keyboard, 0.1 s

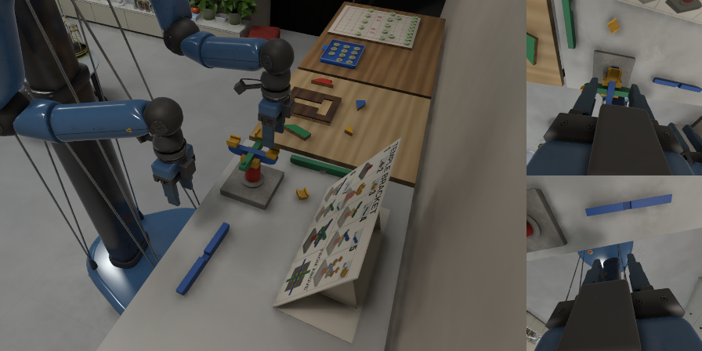R -187 663 583, 0 100 0, -40 0 -92, 46. L 38 618 747, 0 100 0, -41 0 -91, 57. Base. Camera 842, 1 72 70, 100 -2 0

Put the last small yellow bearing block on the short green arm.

B 0 0 -0.5
